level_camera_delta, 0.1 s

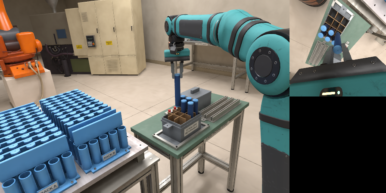R 132 276 894, 0 100 0, -100 0 7, 26. Camera 536, -3 38 92, 100 8 0

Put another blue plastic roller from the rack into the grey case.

R500509501500500500474
